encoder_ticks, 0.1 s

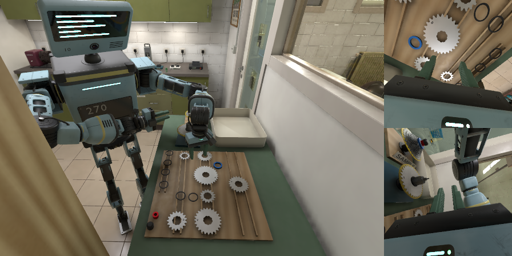R joints 99 4 -111 110 123 25 51, 289 245 226, -2 100 0, 0 0 100, 19. L joints 89 39 -73 79 -101 98 26, 544 272 128, -1 0 -100, -22 -98 0, 54. Torso joints 506. Base. Camera 1045 -98 688, -69 46 -55, 55 84 1
3180,2095,789,3295,3448,2329,2632,19,3060,2489,1218,2950,904,3166,2342,54,506,0,0,2048

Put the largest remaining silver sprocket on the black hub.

3180,2094,788,3294,3449,2329,2631,19,3033,2424,1199,2838,866,3107,2325,54,506,0,0,2048
